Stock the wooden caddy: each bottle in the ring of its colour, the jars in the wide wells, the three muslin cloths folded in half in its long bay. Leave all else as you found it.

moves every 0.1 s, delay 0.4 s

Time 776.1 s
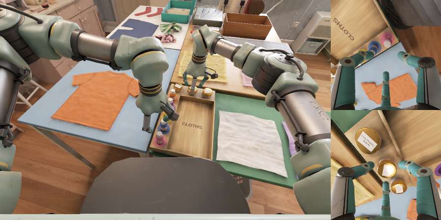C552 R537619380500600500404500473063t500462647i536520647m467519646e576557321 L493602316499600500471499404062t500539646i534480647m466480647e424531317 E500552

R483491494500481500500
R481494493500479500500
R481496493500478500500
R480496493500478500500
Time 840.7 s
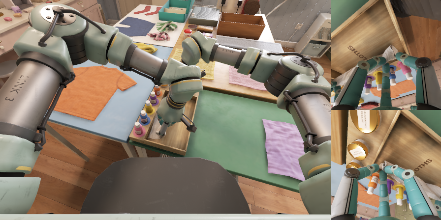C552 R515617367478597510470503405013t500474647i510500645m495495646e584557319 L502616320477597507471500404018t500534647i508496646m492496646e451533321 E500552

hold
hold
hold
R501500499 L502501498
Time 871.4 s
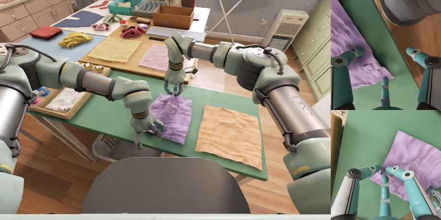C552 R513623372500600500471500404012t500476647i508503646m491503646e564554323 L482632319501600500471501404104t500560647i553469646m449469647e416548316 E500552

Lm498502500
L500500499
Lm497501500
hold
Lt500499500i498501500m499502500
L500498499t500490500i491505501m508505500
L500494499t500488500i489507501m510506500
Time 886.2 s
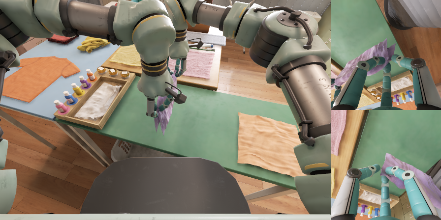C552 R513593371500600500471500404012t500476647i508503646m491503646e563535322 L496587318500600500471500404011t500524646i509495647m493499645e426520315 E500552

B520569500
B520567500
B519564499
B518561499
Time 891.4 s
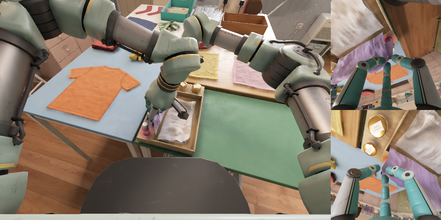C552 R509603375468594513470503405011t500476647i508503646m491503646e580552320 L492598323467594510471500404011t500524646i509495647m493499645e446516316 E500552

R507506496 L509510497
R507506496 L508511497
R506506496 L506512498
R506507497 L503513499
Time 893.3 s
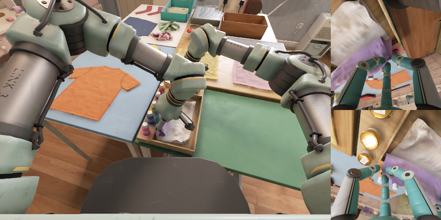C552 R515610373468594513470503405011t500476647i508503646m491503646e586556318 L498610321467594510471500404011t500524646i509495647m493499645e453525319 E500552

hold
R501500498 L501500498
R503502497 L503502497500500499500
R506505496501500499500 L506505495499500498500
R509507495501501498500 L509507494
R510509494501501497500 L511509494499500497500
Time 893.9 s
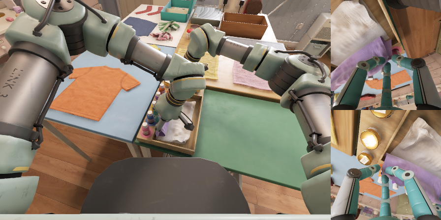C552 R515610373468594513470503405011t500476647i508503646m491503646e586556318 L497610322467594510471500404011t500524646i509495647m493499645e453525319 E500552

R511509494501501496500 L512509494499500496500
R511509494501500496500 L512509494499500495500
R511509494500500495500 L512509493499500495500
R510510494500500495500 L511510494499500496500
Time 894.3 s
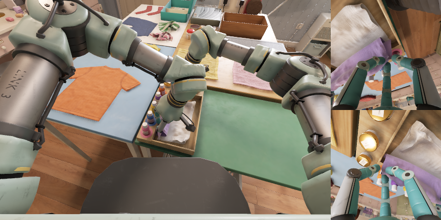C552 R516612373469594514470504405011t500476647i508503646m491503646e587557318 L499612321468594509471500404011t500524646i509495647m493499645e454527320 E500552

R510510494501501495500 L511510493499500496500
R510510494502501495500 L511510493
R510509493502501496500 L512510494499500497500
R510509493502501496500 L512510494499500497500e505516502
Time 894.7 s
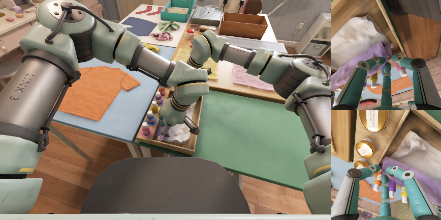C552 R520615371473595515470506405011t500476647i508503646m491503646e590558317 L503615319473596508471500404011t500524646i509495647m493499645e455531321 E500552

R510510493501501496500 L511510494499500496500e503517502
R510510493501500496500 L511510493e503517502
R510509493501500496500 L510510494500500497500e505514501
R510508494501500497500 L510509494
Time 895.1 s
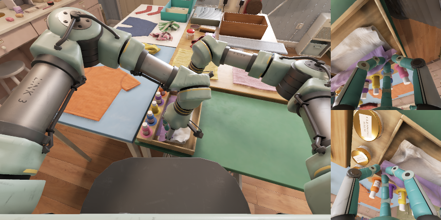C552 R524619370478596516469509405011t500476647i508503646m491503646e591558316 L507619317476597507471500404011t500524646i509495647m493499645e457534321 E500552

R510507494501501498500 L509508495
R508505495 L507506495
R505503496501500499500 L505504497
hold
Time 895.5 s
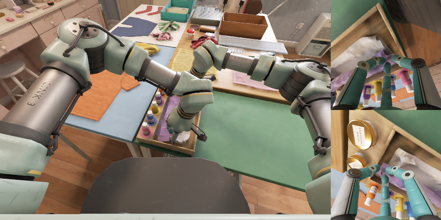C552 R527622368482597518469511406011t500476647i508503646m491503646e594559315 L511622316479598506471500404011t500524646i509495647m493499645e459539322 E500552

hold
hold
Rt500503500i510507501m490508501 Lt500497500i510495499m489489501
Rt500494500i520513500m481514500 Lt500505500i520489499m478483501
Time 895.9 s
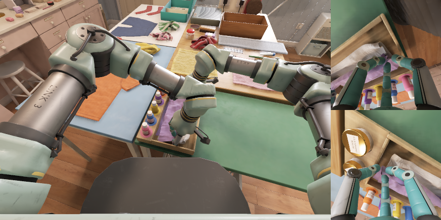C552 R530624367484597519469513406011t500477647i508503646m491503646e596560314 L514625314480598506471500404011t500524646i509495647m493499645e461541322 E500552

Rt500485500i529518499m471519499 L499499498t500514500i530483498m468477499
Rt500476500i526516500m474515500 Lt500523500i527485500m473484500
Rt500470500i520512500m480511500 Lt500522500i519489500m481490500
Rt500468500 Lt500521501i510494501
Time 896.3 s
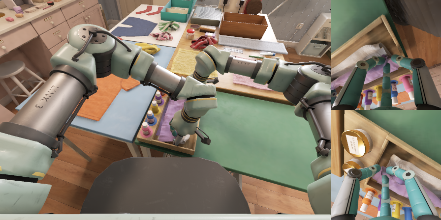C552 R531625367484597519469513406015t500478647i511506646m489506646e596560314 L514625314480598506471500404016t500522646i511493646m489495646e462541321 E500552

Rt500467499i505503500 Lt500523501
Rt500466500 Lt500525501
Rt500485500 Lt500527500
Rt500507502 Lt500527500
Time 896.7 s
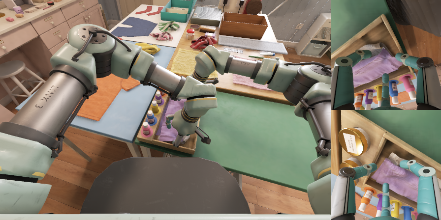C552 R530625366484597518469513406068t500467644i540523646m460523646e596560314 L514625315480598507471501404070t500534645i541477646m459476646e462541322 E500552

R499497497t500513502 Lt500526500
Rt500512501 L498499492t500526500
Lt500525499
Rt500502500 Lt500525499
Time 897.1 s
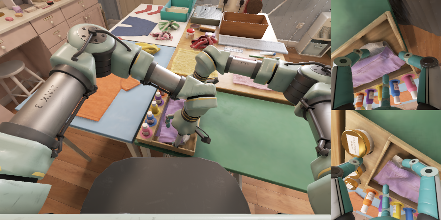C552 R530625366484597519469513406093t500437645i543525646m457525646e596560313 L514625315480598507471501404079t500542645i543475647m457475646e461541320 E500552

hold
R499498498 L498499493t500522499
R499497498 L498498493t500521498
R499493498 L498495493
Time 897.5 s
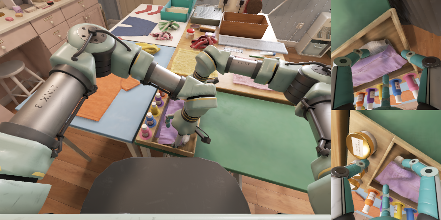C552 R530625366484597519469513406084t500450646i543525646m457525646e596560313 L514625315480598507471501404083t500549646i543475647m457475646e462541321 E500552

R499488498 L498490493t500518498
R499481499 L498483494t500516498
R498477500 L497479494t500513499
R496477503498500498500 L495479496499500498500t500501500
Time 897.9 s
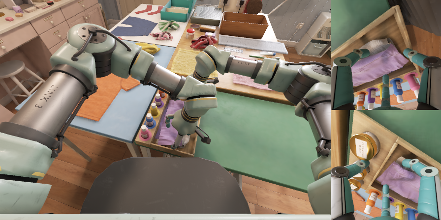C552 R530625366484597519469513406084t500450646i543525646m457525646e596560313 L514625315480598507471501404086t500554647i543475647m457475646e462541321 E500552

R494480508496500496500 L492480498498500496500t500485502
R492486512493500494500 L488484498497500493500t500483501
R491488514492500493500 L484486498497500492500
R490490514491500493500 L483488496497500491500t500494500
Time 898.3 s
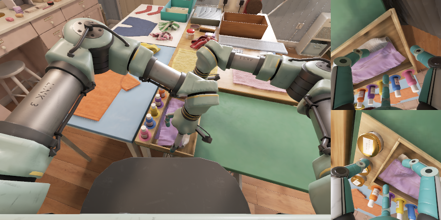C552 R530619367484597519469513406084t500450646i543525646m457525646e596557314 L514620314480598507471501404096t500569645i543475647m457475646e461538321 E500552

R490490514491500493500 L483489496497500491500
R491490513492500493500 L484490495497500491500
R492491512493500494500 L485492496498501492500
R494493509495500495500 L488494497498501493500
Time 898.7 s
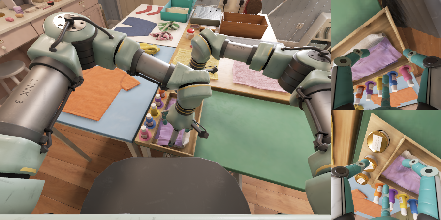C552 R528615371490599512470508405084t500450646i543525646m457525646e589552317 L511616314487599504471500404085t500552646i543475647m457475646e454536321 E500552

R496494506496500496500 L491495498
R497496503 L495496498499500497500
hold
hold
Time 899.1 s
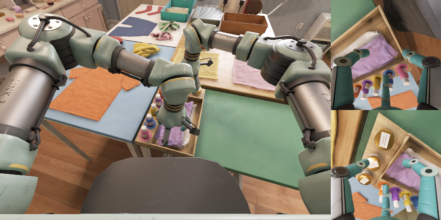C552 R526613375497600503470502404084t500450646i543525646m457525646e577548321 L506613312497600501471500404084t500550647i543475647m457475646e443536322 E500552

L500499499
hold
hold
hold
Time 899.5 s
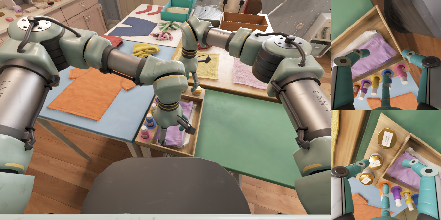C552 R525612376500600500471500404084t500450646i543525646m457525646e571547322 L505612312500600500470500404084t500550647i543475647m457475646e438537321 E500552

hold
B499497500
B498492500
B496487500
B494481501
B492475501
B491470501
